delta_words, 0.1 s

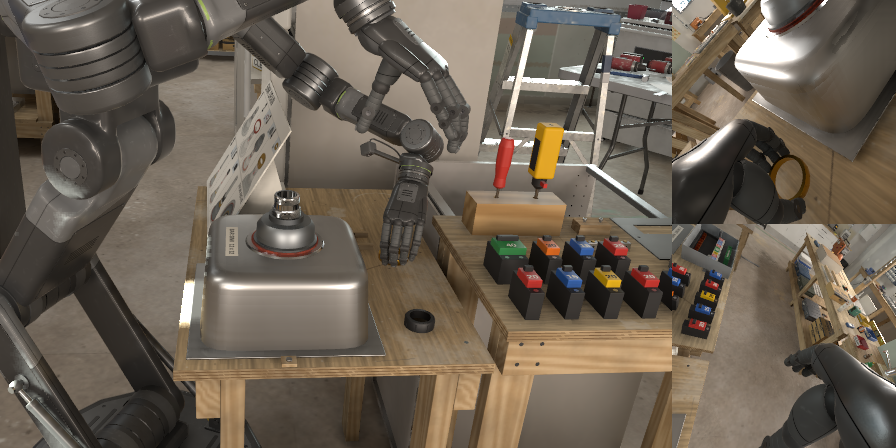R 107 232 814, -1 100 0, 95 1 -30, 96, tips 15 -12 123, 21 106 124, 4 106 125, -13 107 122, -28 104 102. L 150 573 1170, 0 100 0, 29 0 96, 51, tips 15 -13 124, 21 -78 125, 4 -79 125, -12 -72 122, -27 -74 109. Base. Camera 623, 3 41 91, 100 -7 0

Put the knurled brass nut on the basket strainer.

R right 0 tipaway 0 L left 7 up 61 near 5 ccw 15 close 15t500488499i500507499m501505499r500500500l500500500 B500500500
